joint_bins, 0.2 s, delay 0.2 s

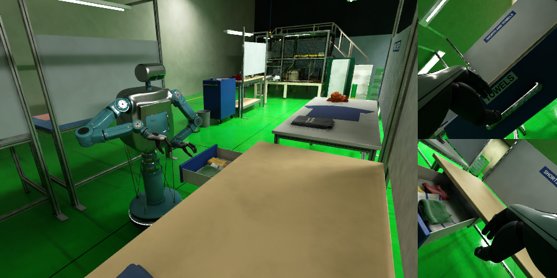R joints 37 68 -46 144 25 -56 51, 435 -189 908, 28 13 -95, 86 40 30, 28, tips 15 25 125, 21 68 125, 4 68 126. L joints 27 40 -106 110 -75 -100 113, 328 161 737, 77 3 -64, -64 -3 -77, 39, tips 15 -20 125, 21 -74 125, 4 -74 126. Torso joints 255. Base. Camera 1432 -1012 1435, -59 73 -34, 79 62 -3

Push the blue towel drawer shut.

128 128 128 128 128 128 128 74 128 128 128 128 128 128 128 128 128 128 121 132 114 132 131 134 105 128 128 128 128 128 128 128 128 128 128 128 128 128
